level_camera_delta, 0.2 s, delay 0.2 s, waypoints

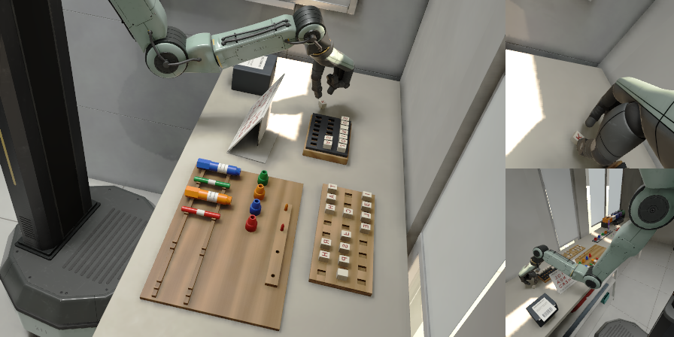R 288 746 1178, 2 100 0, 84 -2 55, 11, tips 20 34 148, 21 78 150, 8 52 89, -13 48 79. Base. Camera 805, 8 67 74, 99 -11 0

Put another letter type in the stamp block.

R501500501500533501494t500503500i501497499m500500499r500500499 B500500501
